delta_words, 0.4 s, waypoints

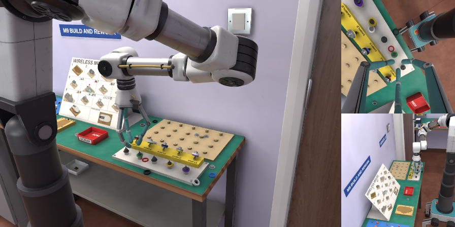R -155 476 844, 0 100 -1, -100 0 7, 23, tips 0 -18 199, 16 9 200, -16 9 200. Camera 545, -2 40 92, 100 5 0

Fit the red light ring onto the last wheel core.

R right 34 down 1 near 21 tipnear 1 cw 22 tipright 2 close 1t500501500i500500500m500500500
